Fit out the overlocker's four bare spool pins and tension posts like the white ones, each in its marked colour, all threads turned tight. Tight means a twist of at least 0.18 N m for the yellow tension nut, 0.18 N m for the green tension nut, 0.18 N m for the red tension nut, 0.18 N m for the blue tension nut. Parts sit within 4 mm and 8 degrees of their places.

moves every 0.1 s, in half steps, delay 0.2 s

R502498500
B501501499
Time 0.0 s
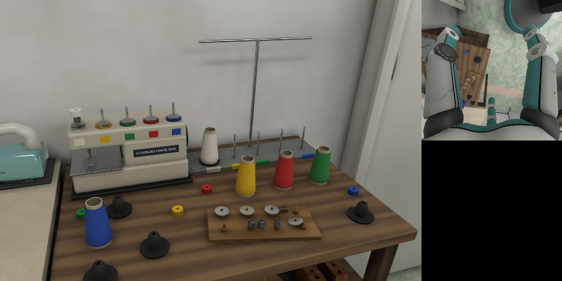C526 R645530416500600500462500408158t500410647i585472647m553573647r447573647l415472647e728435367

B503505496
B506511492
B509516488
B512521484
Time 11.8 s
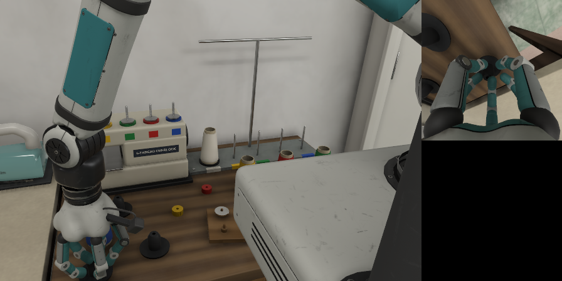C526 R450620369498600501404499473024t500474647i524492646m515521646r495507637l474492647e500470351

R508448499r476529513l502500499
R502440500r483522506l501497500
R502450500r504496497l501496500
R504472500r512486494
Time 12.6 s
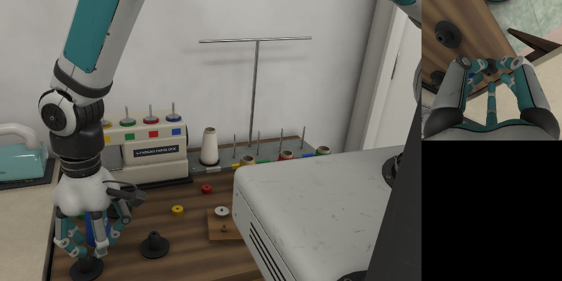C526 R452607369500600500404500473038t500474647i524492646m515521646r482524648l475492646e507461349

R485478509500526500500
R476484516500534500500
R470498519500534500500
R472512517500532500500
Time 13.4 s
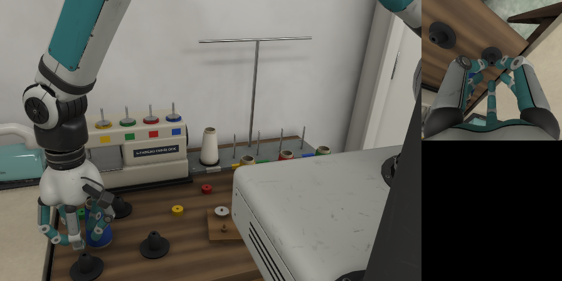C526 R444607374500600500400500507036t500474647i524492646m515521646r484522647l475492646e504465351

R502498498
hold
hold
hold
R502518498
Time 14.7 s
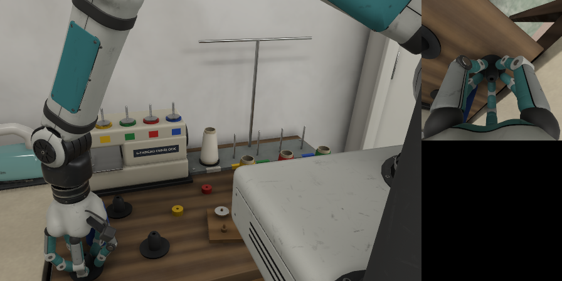C526 R444624374500600500400500507035t500475647i524492646m515520646r485521647l476492647e497476354

Rt500505500i495502500m497496500r502496500l505502500
Rt500505500m497496500r502496500l505502500
Ri495502500m498498500r503496500l505502500
R502496498t500504498i494502497m496495497r504495497l506502497
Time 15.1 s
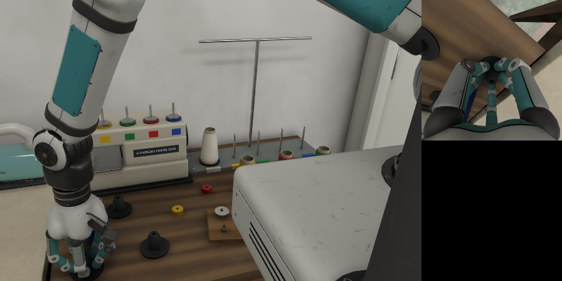C526 R444624374500600500400500507023t500481647i520494647m512516647r488516647l481494647e497476354

R502478498t500510493i486504491m491488491r509488491l514504491
R502454500t500516490i479506486m486481485r513482485l521507485
R506422505i479506486r513482486l522507486
R513400509500498500500m487483487r513483487l521506487
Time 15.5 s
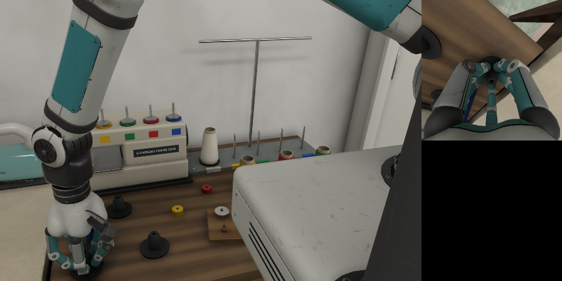C526 R444622374500600500400500507020t500482646i518494646m511515646r489515646l482494646e497475353

R523392516500496500500
R534396525500496500500
R549410539500496500500
R562426550500494500500
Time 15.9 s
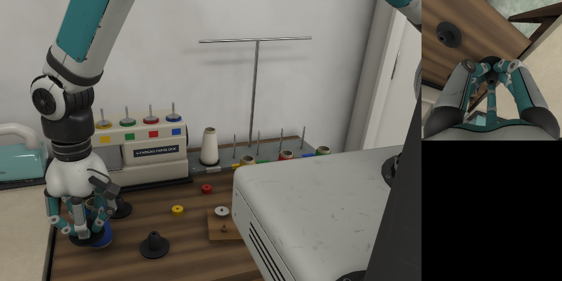C526 R447601376499600500400499505019t500482646i518495646m511514646r489514646l483495646e507462351

R573448561
R580468568500496498500
R584486570500496498500
R586498570500494498500
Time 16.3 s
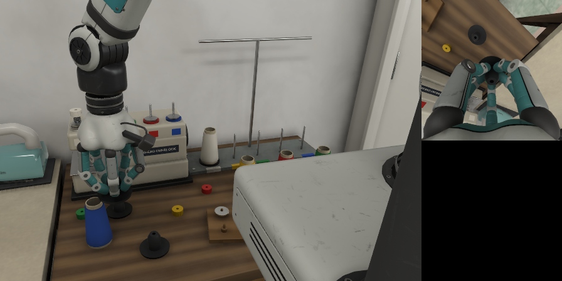C526 R460588388499600500400499502019t500482646i518495646m511514646r489514646l483495646e520451353

R586502570
R586502572500496500500i479505487m486484487r513484487l521504487
R586504570500494500500
R586504570
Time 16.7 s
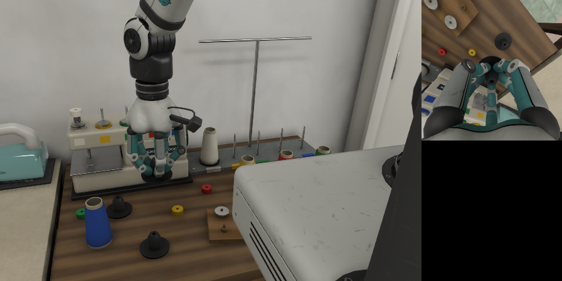C526 R478587403500600500400500499019t500482646i518495646m511514646r489514646l483495646e529449358

R586502570502496498500
R586502570502496498500
R586504570502494500500
R586502570
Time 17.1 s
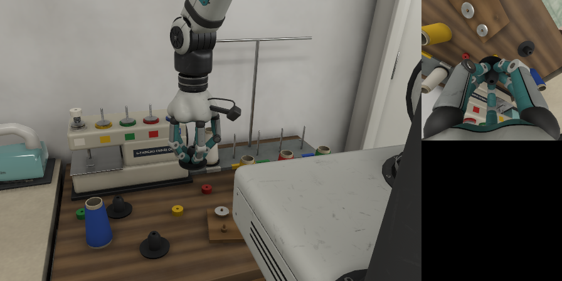C526 R496588419500600500400500495019t500482646i518495646m511514646r489514646l483494646e536448365

R586502572500496500500
R583502574500496498500i479504487r513485488
R577502580502494498500
R568502587
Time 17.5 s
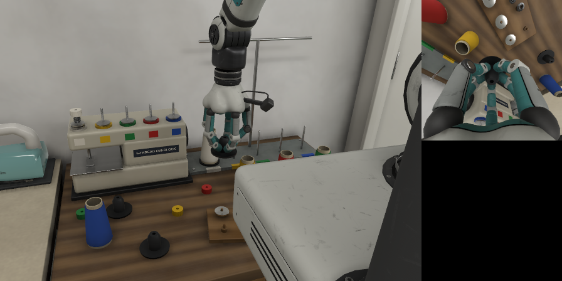C526 R514589434499600499400499491019t500482646i518495646m511514646r489514646l483494646e544450373

R556502594500496500500
R541502600500496500500
R516500604502494498500
R494500604
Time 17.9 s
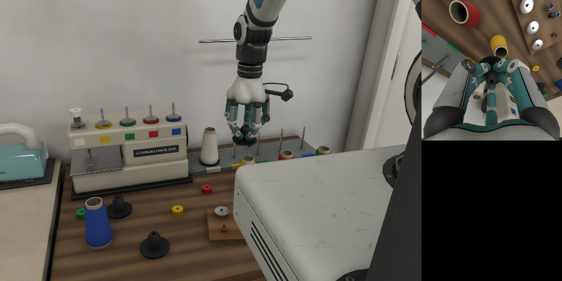C526 R527590454499600499401499488019t500482646i518494646m511514646r489514646l483494646e549456383

R480508603502496500500
R475518596
R480532568
R488536539
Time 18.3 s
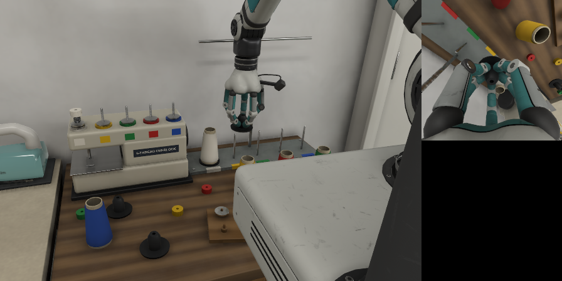C526 R525592476500600499401500485019t500482646i518494646m511514646r489514646l483494646e548468395

R497524516
hold
hold
hold
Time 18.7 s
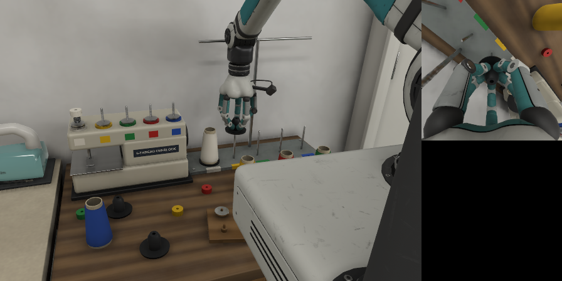C526 R522598484500600500401500485019t500482646i518494646m511514646r489514646l483494646e546479402

R500506498
R498512500
R498512500
R500508500
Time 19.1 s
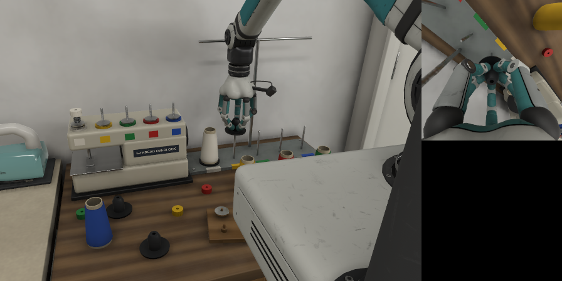C526 R522599484500600500401500485019t500482646i518494646m511514646r489514646l483494646e546480402

R502506498
R504506498
R504508498
hold
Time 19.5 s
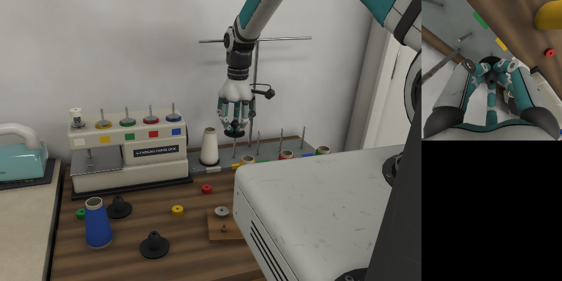C526 R522601484500600500401500485019t500482646i518494646m511514646r489514646l483494646e546481403

Ri479503487m486485488r514485488l521504487
hold
R502506496
R502502496
R502496496
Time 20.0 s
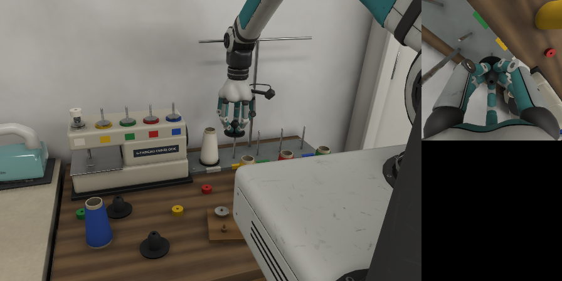C526 R522601485500600500401500485019t500482646i517494645m511514646r490514646l483494646e546481403

R504490496
R504486496
R502488498
hold
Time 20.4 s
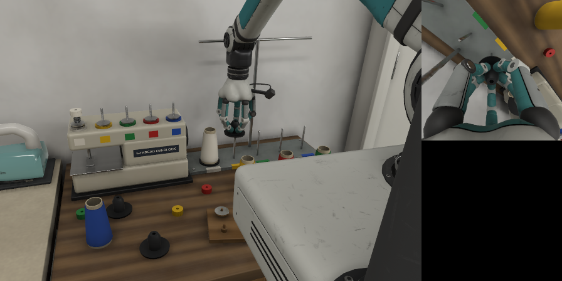C526 R522600484500600500401500485019t500482646i517494646m511514646r490514646l483494646e546481402

hold
hold
R504500498
R506504499
R504506498
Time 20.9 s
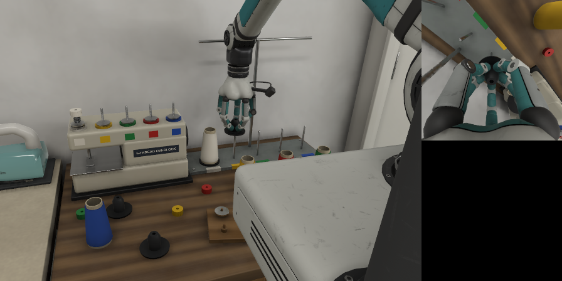C526 R522599484500600500401500485019t500482646i517494646m511514646r490514646l483494646e546480402

R502506498
R502506498
R502506498
R502504498
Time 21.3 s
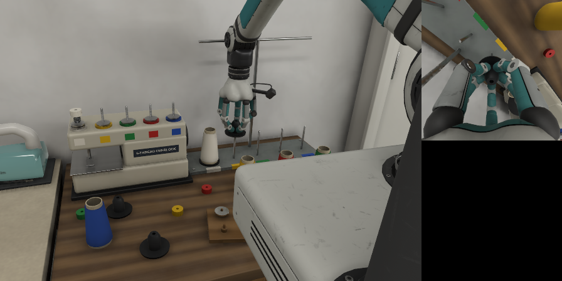C526 R522600484500600500401500485019t500482646i517494646m511514646r490514646l483494646e546481402

hold
hold
hold
R502524498
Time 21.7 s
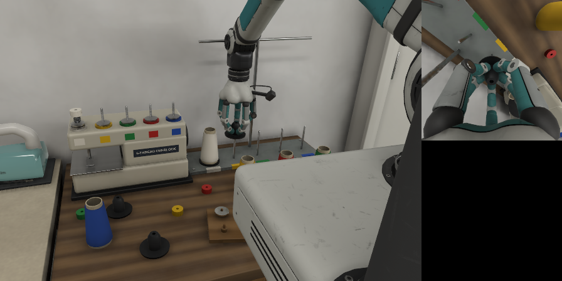C526 R522602484500600500401500485019t500482646i517494646m511514646r490514646l483494646e546481403

R502550498
R502568498
R502570498
R502564498
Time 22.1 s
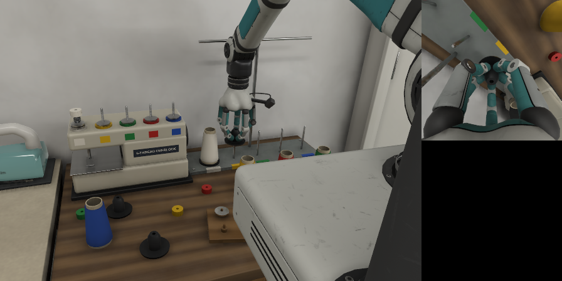C526 R522611484500600500401500485019t500482646i517494646m511514646r490514646l483494646e545487405

R502550498t500512494i484503492m489489492r511489492l517502491
R502526498t500504498i494501498m496496498r504496498l506501498
Rt500499500i500500499m500501500r500501500l499500500
Ri500500499
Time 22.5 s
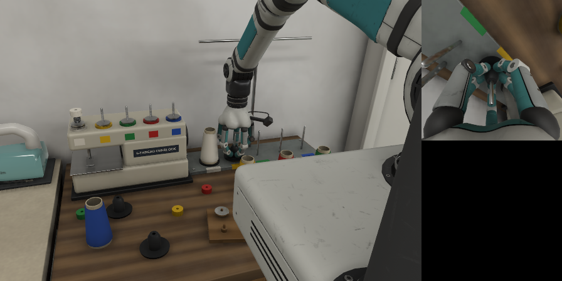C526 R522622484500600500401500485020t500482646i518494646m511514646r490514646l483494646e545494408

R502498498i500500499m500500499r500500499
Rt500499499i500500499m500500499r500500499l500500499
Rt500497500i502499500m501502500r498502500l498499500
Rt500493500i506498500m503505500r496505500l494498500
Rm503506500l494498500
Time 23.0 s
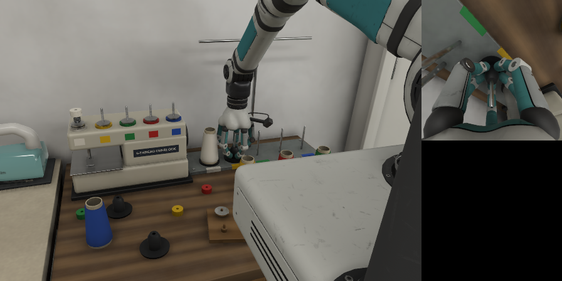C526 R522622484500600500401500485024t500480646i520493646m512516646r488516646l480494646e545494408

Rt500497500m502504500l496499500
R502492498i501500501r499502501
R502466498m500500501
R500436498
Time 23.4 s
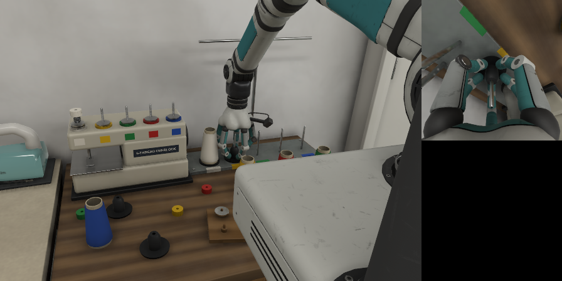C526 R522622484500600500401500485035t500474647i525492646m515521646r485520646l475492646e545494408

R500408500500498500500
R503398494
R510400475
R519416448
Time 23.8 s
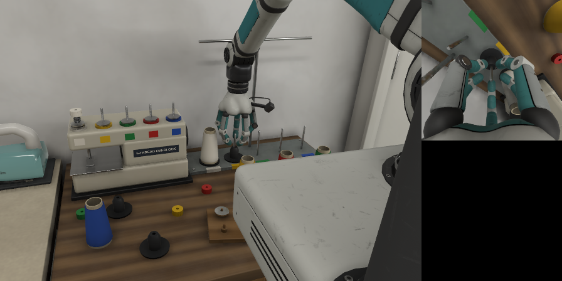C526 R522607484500600500401500484036t500474647i525492647m515521647r484521647l475492646e545486405

R528446420
R527474402
R514494393
R492502395
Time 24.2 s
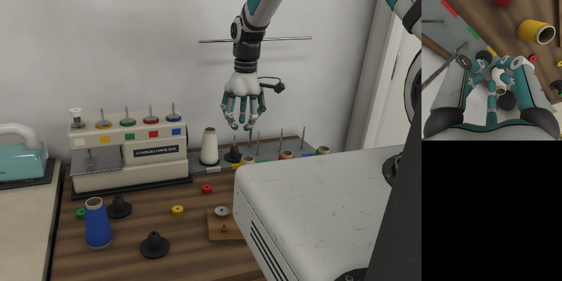C526 R526593472500600501401500484036t500474647i525492647m515521647r484521647l475492646e548469395

R463508406
R435510420
R418514434
R409514445
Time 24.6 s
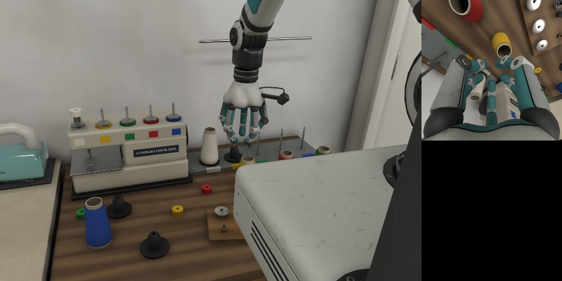C526 R522594451500600500401500484036t500474647i525492647m515521647r484521647l475492646e548458385

R404514455
R399514458
R399514462
R401514463
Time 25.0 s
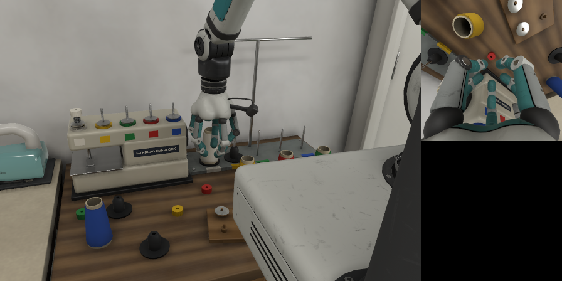C526 R502597440501600500401501484036t500474647i525492647m515521647r484521647l475492646e538458381

R401514463
R399514462
R399514462
R401514463
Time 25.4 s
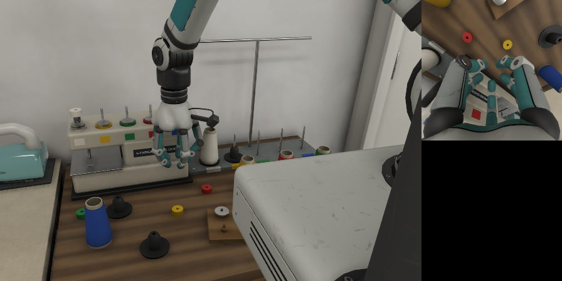C526 R480600432501600500401501484036t500474647i525492647m515521647r484521647l475492646e526463378

R401516463
R405518465
R424518471
R448516479
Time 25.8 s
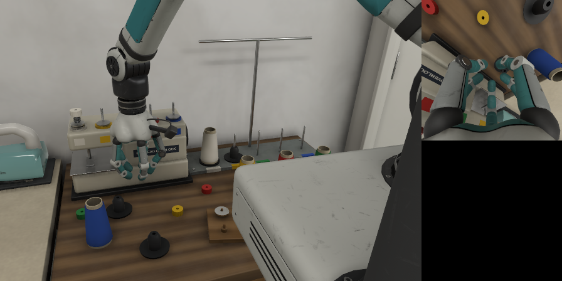C526 R458604424501600500401501484036t500474647i525492647m515521647r484521647l475492646e515470375

R473508487
hold
hold
R504498500
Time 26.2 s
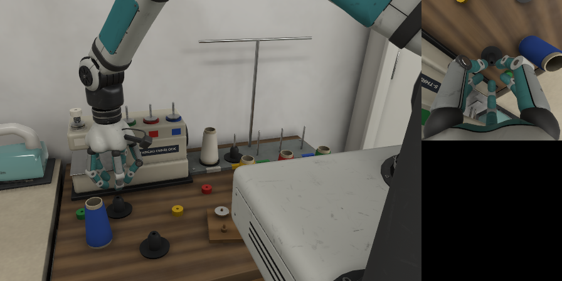C526 R448607420500600500401500484036t500474647i525492647m515521647r484521647l475492646e508476374

hold
hold
R502518498
R502540498
R502556498
